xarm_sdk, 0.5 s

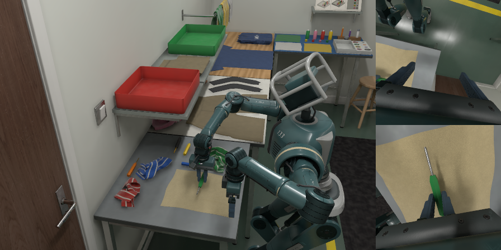R 448 105 63, 0 0 -100, 100 -5 0, 18. L 280 360 181, 0 0 -100, 0 100 0, 110. Base. Camera 207 1336 1095, 21 -84 -51, -97 -22 -3
right.set_servo_cartesian([448.3, 105.1, 63.2, -180.0, 0.1, 87.3])
right.set_gripper_position(139)
left.set_servo_cartesian([279.6, 359.9, 181.1, 180.0, 0.0, -180.0])
left.set_gripper_position(850)
base.move(0.0, 0.0, 0.0)

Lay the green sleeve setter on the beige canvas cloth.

right.set_servo_cartesian([450.7, 105.1, 31.7, -179.7, -0.4, 88.2])
right.set_gripper_position(110)
base.move(-0.1, 0.0, 0.0)
